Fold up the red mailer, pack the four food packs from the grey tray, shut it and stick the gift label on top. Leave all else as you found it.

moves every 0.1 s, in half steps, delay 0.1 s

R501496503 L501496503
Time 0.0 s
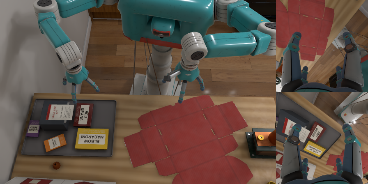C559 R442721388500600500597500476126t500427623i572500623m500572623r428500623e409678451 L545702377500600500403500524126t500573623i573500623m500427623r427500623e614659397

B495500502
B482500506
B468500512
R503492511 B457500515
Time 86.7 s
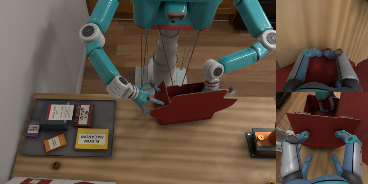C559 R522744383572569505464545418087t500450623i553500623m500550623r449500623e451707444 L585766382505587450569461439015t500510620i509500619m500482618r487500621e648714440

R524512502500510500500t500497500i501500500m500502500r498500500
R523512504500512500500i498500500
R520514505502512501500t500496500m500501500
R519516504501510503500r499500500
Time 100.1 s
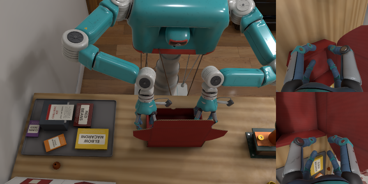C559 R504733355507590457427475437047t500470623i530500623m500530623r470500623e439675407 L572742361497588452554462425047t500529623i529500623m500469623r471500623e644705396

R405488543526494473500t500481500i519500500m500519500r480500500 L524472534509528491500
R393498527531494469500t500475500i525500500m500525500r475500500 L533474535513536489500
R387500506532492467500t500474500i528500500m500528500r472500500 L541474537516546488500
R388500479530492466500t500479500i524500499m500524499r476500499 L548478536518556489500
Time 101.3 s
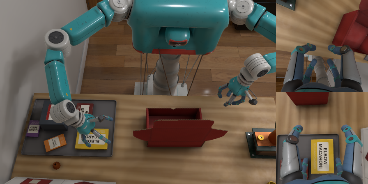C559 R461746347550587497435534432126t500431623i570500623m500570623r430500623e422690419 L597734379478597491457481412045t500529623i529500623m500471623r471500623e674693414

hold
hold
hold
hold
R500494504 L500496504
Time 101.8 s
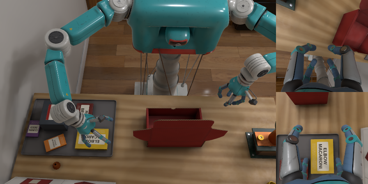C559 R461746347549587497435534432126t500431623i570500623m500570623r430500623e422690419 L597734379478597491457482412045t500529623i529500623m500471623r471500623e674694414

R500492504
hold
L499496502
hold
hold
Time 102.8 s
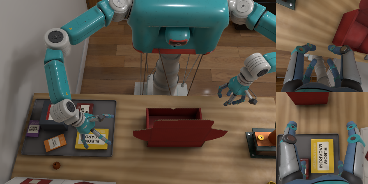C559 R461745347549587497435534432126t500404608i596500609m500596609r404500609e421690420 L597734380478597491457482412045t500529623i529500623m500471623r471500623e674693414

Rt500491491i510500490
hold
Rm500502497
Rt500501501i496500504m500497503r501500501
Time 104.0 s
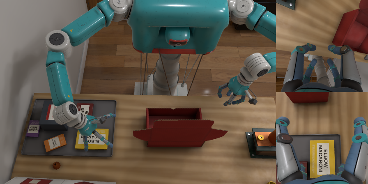C559 R462751347549587496435534432126t500410612i599500606m500595609r405500609e422693419 L597734380478597491457482412045t500529623i529500623m500471623r471500623e674693414

R502522501t500501500i487500510m500502498r498500498
R502522501t500504503i501500499m500501499r499500499
R501524503t500506505i496500503m500491508r508500507
R499526502t500508506i491500506m500488509r509500507
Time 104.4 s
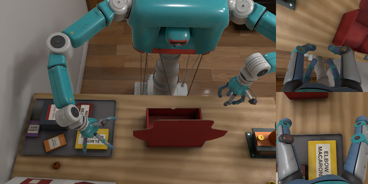C559 R463757347549587496435534432126t500413614i597500608m500601603r399500604e423696418 L597734380478597491457482412045t500529623i529500623m500471623r471500623e674693414

R499520502t500514508i490500507r510500507
R499518502t500515507i490500506m500489507r511500508
Rt500511504i492500505m500489507r513500509
Rt500506501i489500507m500488508
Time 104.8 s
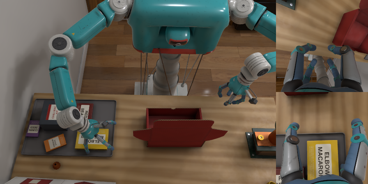C559 R462759347547588498434534433126t500429623i585500616m500586615r404500608e424697417 L597734380478597490457481412045t500529623i529500623m500471623r471500623e674693414

Rt500502500i487500508m500488508
Rt500499500i487500506m500488506r513500509
Rt500499500i493500503m500502499
R502510501i495500501
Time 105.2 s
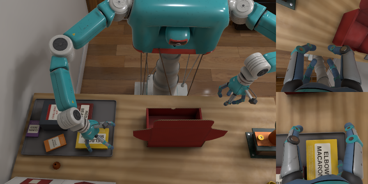C559 R462759347547588499434534434126t500431623i573500623m500575622r404500608e424696417 L597734380478597490457481412045t500529623i529500623m500471623r471500623e674693414

R502508501t500499500i496500500r503500502
R502504501m500503498r501500500
R502490501t500498500
R500474500t500498500
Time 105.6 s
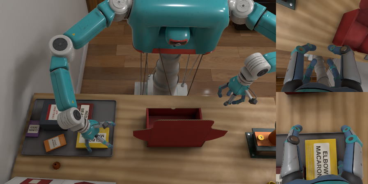C559 R462759347547588498434534433126t500430623i568500623m500581618r405500608e424696417 L597734380478597491457482412045t500529623i529500623m500471623r471500623e674693414

R500458500t500498500r499500499
R501454503
R501470503t500497498i498500500m500497501r502500501
Rt500501500i492500502m500491504r507500505
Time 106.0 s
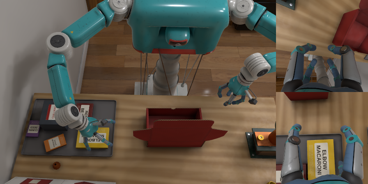C559 R463752347549587496435534432126t500427623i567500623m500581618r407500610e422693419 L597734380478597491457482412045t500529623i529500623m500471623r471500623e674693414

Ri501500500m500493504r508500505
Rt500501501m500491504r512500508
R499496502m500492502r513500508 L501498503
Rr511500507
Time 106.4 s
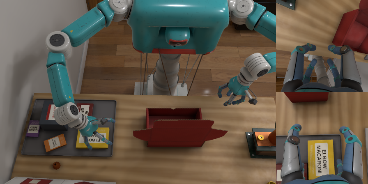C559 R463751347549587496435534432126t500427623i567500623m500571623r419500618e422693419 L597734380478597491457482412045t500529623i529500623m500471623r471500623e674693414

Rt500502500r511500505
Rt500503500r510500503
Rt500503500r503500502
Ri499500500m500499500r503500501
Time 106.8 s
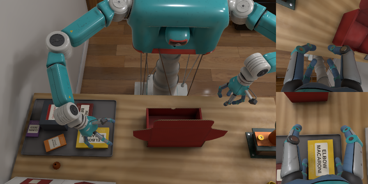C559 R462751347549587496435534432123t500431623i568500623m500567623r429500623e422693419 L597734380478597491457482412045t500529623i529500623m500471623r471500623e674693414

Rt500499500m500499501r502500501
R503500502t500494498i505500498m500506498r497500498
R504502505500498500500t500487494i514500494m500514494r488500494
R508508507t500486492i518500492m500517492r484500492
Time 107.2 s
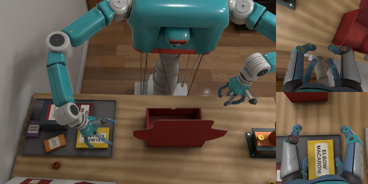C559 R463752347549587497435534432126t500425621i572500622m500572622r427500622e422693419 L597734380478597491457482412045t500529623i529500623m500471623r471500623e674693414

R510510508500498500500
R510510508
R506506506500498500500
R503502504
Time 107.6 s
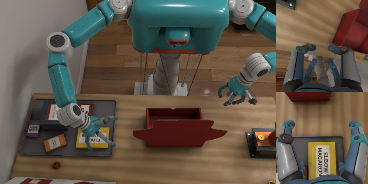C559 R465754348549587497436534431126t500415615i585500615m500584615r415500616e422694419 L597734380478597491457482412045t500529623i529500623m500471623r471500623e674693414

Rm500501500
hold
hold
R501516503
R501534503
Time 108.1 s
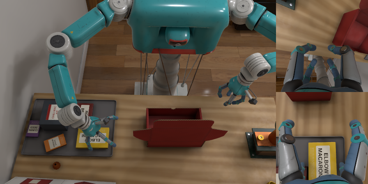C559 R465755348549587497436534431126t500415615i585500615m500585615r415500615e422695419 L597734380478597491457482412045t500529623i529500623m500471623r471500623e674693414

R500532500
R500518500
R499506502
hold
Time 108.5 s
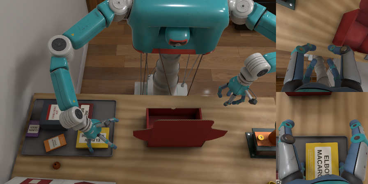C559 R465761348549587497436534431126t500415615i585500615m500585615r414500615e423698418 L597734380478597491457482412045t500529623i529500623m500471623r471500623e674693414

hold
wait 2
Rt500507505i492500506m500491506r509500506
Rt500510507i488500508m500488508r513500508
Rt500511507i487500507m500487508
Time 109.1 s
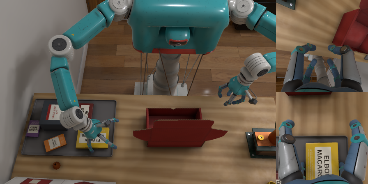C559 R465761348549587497436534431126t500418617i583500618m500584616r415500616e423698418 L597734380478597491457482412045t500529623i529500623m500471623r471500623e674693414

Rt500510504i489500504m500485506r516500506
Rt500508502m500491503r509500504
Ri495500500m500496502r503500501
Rt500495498i495500502m500492504r506500503
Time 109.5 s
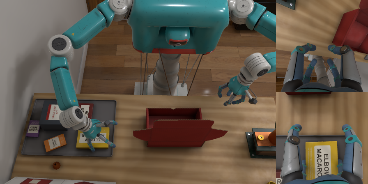C559 R464760348548588497436533431126t500431623i568500623m500577621r422500620e423697418 L597734380478597491457482412045t500529623i529500623m500471623r471500623e674693414

Rt500498500i490500504m500486506r512500505
R503506504t500503502i484500505m500479507r519500507
Rt500506502
Rr518500506
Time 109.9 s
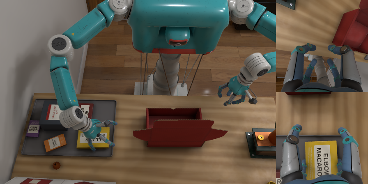C559 R464760348548588497435533431126t500432624i556500628m500573623r424500621e423697418 L597734380478597491457482412045t500529623i529500623m500471623r471500623e674693414

Rm500482505
Rt500501500i498500500
hold
Ri499500500
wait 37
R503504504
hold
hold
hold
hold
hold
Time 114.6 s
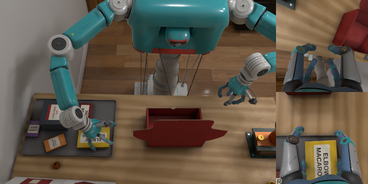C559 R464760348548588497436533431125t500434624i551500628m500572623r424500621e423697418 L597734380478597491457482412045t500529623i529500623m500471623r471500623e674693414

R504496505
R504482505
R501464503
R499448502
R499454502
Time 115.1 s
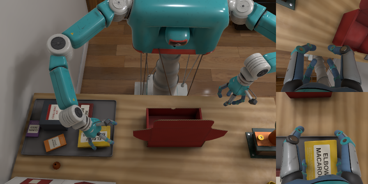C559 R465755348549587497436534431124t500434624i551500628m500571623r425500622e422694419 L597734380478597491457482412045t500529623i529500623m500471623r471500623e674693414

hold
R500494500
hold
R501496503
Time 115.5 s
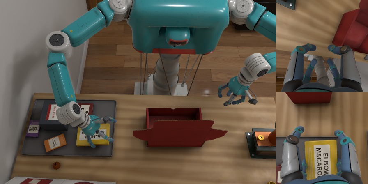C559 R465751348549587498436534431124t500434624i551500628m500571623r425500622e422693419 L597734380478597491457482412045t500529623i529500623m500471623r471500623e674693414

R501494503
R503480504
R509458505
R530434512
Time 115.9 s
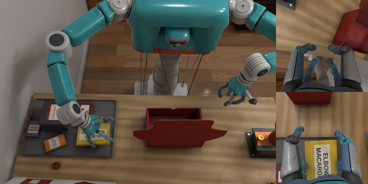C559 R465749348550587497436534431124t500434624i551500628m500571623r425500622e421691420 L597734380478597491457482412045t500529623i529500623m500471623r471500623e674693414

R553418520
R577428527e505456498 Le500502500
R598448530
R618470531
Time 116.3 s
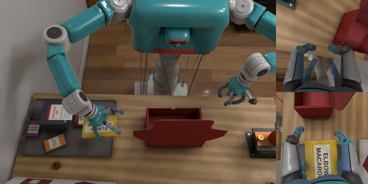C559 R479734353549587497436534431124t500434624i551500628m500571623r425500622e422683419 L597734380478597491457482412045t500529623i529500623m500471623r471500623e674694414

R630486529
R637496526
R642498520499498502500
R642498513e580490446
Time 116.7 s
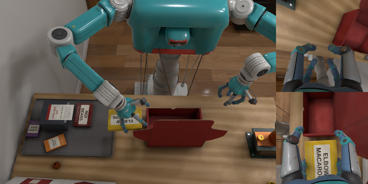C559 R508732358550587498436534431124t500434624i551500628m500571623r425500622e434682410 L597734380478597491457482412045t500529623i529500623m500471623r471500623e674694414

R638496506e591492448
R629500499e594500454
R615508495e595504461
R598524493e586512470
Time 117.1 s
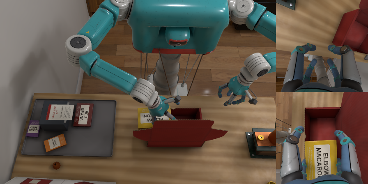C559 R538733359549587498437534430124t500434624i551500628m500571623r425500622e455681399 L597734380478597491457482412045t500529623i529500623m500471623r471500623e674693414

R580544492
R551562494
R526572498
R509572500
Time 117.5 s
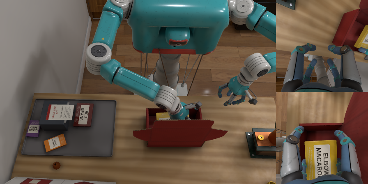C559 R553747357549587498437534430124t500434624i551500628m500571623r425500622e467689396 L597734380478597491457482412045t500529623i529500623m500471623r471500623e674693414

R502566501
R499552502
R501536503
R499516502t500497499i506500499m500489503r512500504
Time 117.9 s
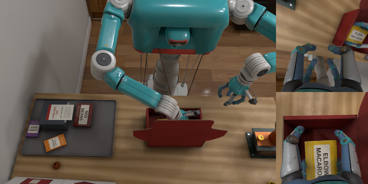C559 R554758357549587498437534430124t500434624i551500628m500571623r425500622e468696396 L597734380478597491457482412045t500529623i529500623m500471623r471500623e674693414

R499502502t500489496i520500495m500501499r501500500
Rt500485493i530500489m500511494r493500496
Rt500486493i527500489m500512493r491500495
Rm500511494r492500495
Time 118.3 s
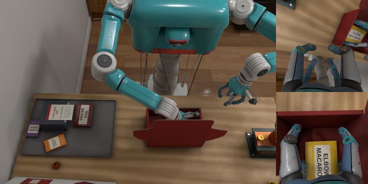C559 R554760357549587498437534430126t500422620i572500623m500577620r421500620e468697396 L597734380478597491457482412045t500529623i529500623m500471623r471500623e674693414

Rt500496498m500505497r495500497
Rr499500499
Ri501500499
hold
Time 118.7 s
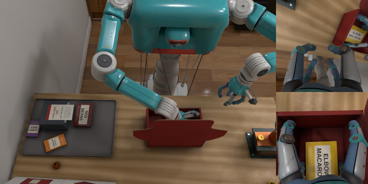C559 R554760357549587498437534430126t500416616i584500616m500584616r416500616e468697396 L597734380478597491457482412045t500529623i529500623m500471623r471500623e674693414

hold
hold
R498478503t500507504i493500504m500492504r506500504
R491452504502502501500t500512507i488500507m500487507r511500507
R474426506505510503500t500511506r511500506
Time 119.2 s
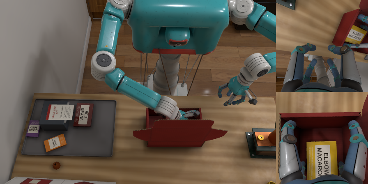C559 R553755357549587498436534431126t500422620i579500619m500579619r420500619e467694396 L597734380478597491457482412045t500529623i529500623m500471623r471500623e674693414

R454408509509518505500t500509503i490500504m500490504r512500504
R433406513513526510500t500507501i490500502m500491502r512500502
R415416517518534512500i494500501r506500501e442428522
R397442520520540513500t500503500i495500500m500495500r505500500
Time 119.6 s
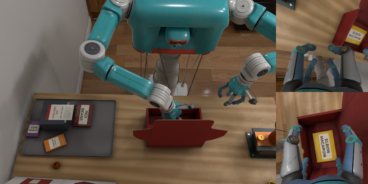C559 R536735360542591498420536452120t500433623i567500624m500566624r434500624e455679399 L597734380478597491457482412045t500529623i529500623m500471623r471500623e674694414

R383470524521546516500t500503500i497500500m500497500
R373488526522550519500
R366494526519554520500t500502500i501500500m500500499r499500500
R364498527519558520500t500502501i494500501m500493501r506500501e428468556
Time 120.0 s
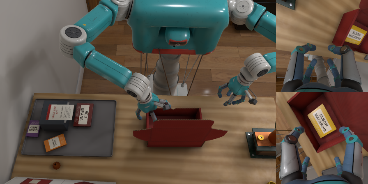C559 R511733365530595498405530487115t500436623i564500624m500564623r437500623e438671409 L597734380478597491457482412045t500529623i529500623m500471623r471500623e674694414

R361498528517560519500t500501500i499500500m500499500r500500499
R361496528514558519500t500503501i495500501m500495501r506500501
R365498528512558520500t500500499i502500499m500503499r497500499
R374498524510556519500
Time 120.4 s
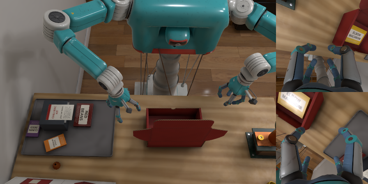C559 R480733371516599499407515534109t500438624i561500624m500560624r440500624e423666423 L597734380478597491457482412045t500529623i529500623m500471623r471500623e674693414

R384498523506550517500
R397504520505544516500e468492549
R410518518504538514500e477496537
R430546514501530510500
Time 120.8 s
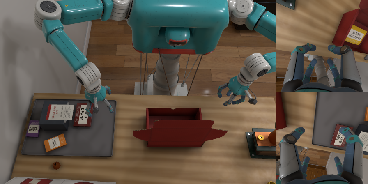C559 R456735375504600500423503564113t500437623i563500623m500563623r437500623e415665434 L597734380478597491457482412045t500529623i529500623m500471623r471500623e674694414

R450574511501522507500
R473576508502512505500
R492560502501504503500
R499532502
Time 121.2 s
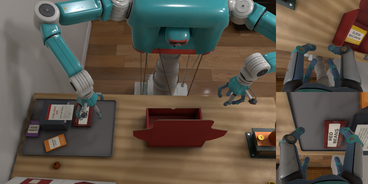C559 R449751376500600500431500572113t500437623i563500623m500563623r437500623e414671434 L597734380478597491457482412045t500529623i529500623m500471623r471500623e674693414

hold
hold
hold
R500520500
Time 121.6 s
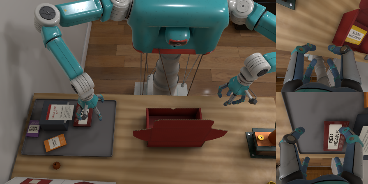C559 R449752377500600500431500572113t500437623i563500623m500563623r437500623e414671434 L597734380478597491457482412045t500529623i529500623m500471623r471500623e674693414

R499544502
R499546502
R499534502
R499524502
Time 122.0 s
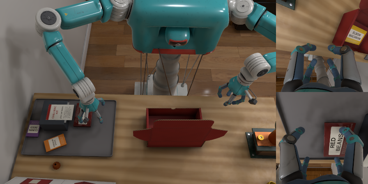C559 R449761377500600500431500572113t500437623i563500623m500563623r437500623e414675431 L597734380478597491457482412045t500529623i529500623m500471623r471500623e674693414

R499516502
R501508503
R501504503
hold
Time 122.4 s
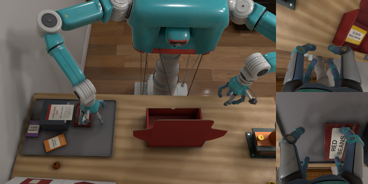C559 R449763377499600500431500572114t500437623i564500623m500564623r437500623e414676431 L597734380478597490457482412045t500529623i529500623m500471623r471500623e674693414

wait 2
Ri498500501m500500501
R499500502501500498500
hold
R502502501
R503502502
R508502502m500499500
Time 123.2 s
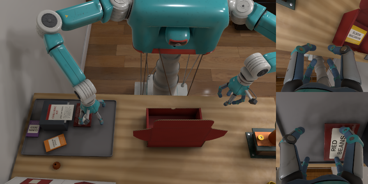C559 R449763376499600500431500572114t500436623i564500623m500564623r437500623e415676430 L597734380478597491457482412045t500529623i529500623m500471623r471500623e674693414

R512502502
R520500502i497500501
R524500502i496500501m500497500
R529500502
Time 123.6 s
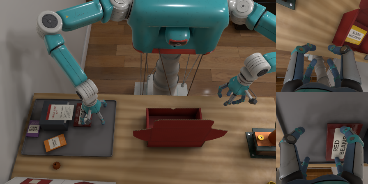C559 R452763376499600500431500572115t500436623i565500623m500565623r437500623e416676429 L597734380478597491457482412045t500529623i529500623m500471623r471500623e674693414

R532500504i495500501
R530500503
R524500502i494500501
R517502503m500498501
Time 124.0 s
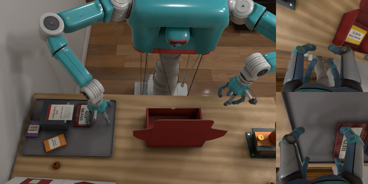C559 R458763377499600500431500572114t500436623i565500623m500563623r437500623e418677426 L597734380478597491457482412045t500529623i529500623m500471623r471500623e674693414

hold
Ri494500502
hold
hold
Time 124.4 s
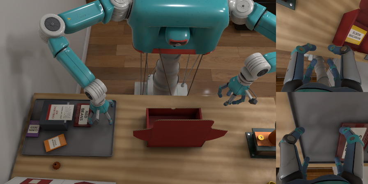C559 R459763376499600499431500572114t500436623i564500623m500563623r437500623e418677426 L597734380478597491457482412045t500529623i529500623m500471623r471500623e674693414

R499488502500500500500
R501480503501500498500t500496501i499500502m500502501r496500501
R501482503501500494500t500491499i513500498m500513498r488500498
R496490503500500491500t500480493i523500492m500521492r480500493
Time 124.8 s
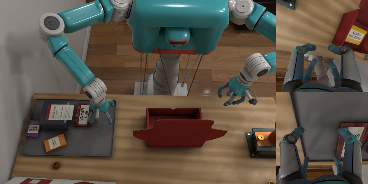C559 R459761377501600500431501572121t500432623i564500625m500566624r432500623e417676427 L597734380478597491457482412045t500529623i529500623m500471623r471500623e674693414

R491492500501500487500t500477488i529500485m500526486r475500487
R489492499501500482500t500473483i530500480m500529481r472500481
R488490500498500478500t500480486i523500483m500523484r479500484
R486490501499500477500t500487489m500513489
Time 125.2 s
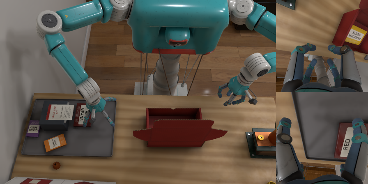C559 R457760376513599500431509572126t500402607i598500607m500598606r402500606e414676431 L597734380478597491457482412045t500529623i529500623m500471623r471500623e674693414

R486490501500500475500r495500495
R488492500500500475500
R490492501500500479500
R490492501500500484500
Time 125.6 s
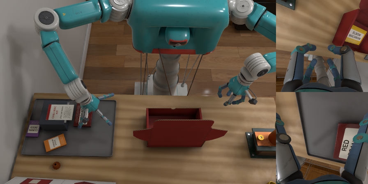C559 R455758376530595500434521572126t500397601i603500601m500603602r397500602e410678436 L597734380478597491457482412045t500529623i529500623m500471623r471500623e674693414

hold
R497498501500500496500
hold
hold
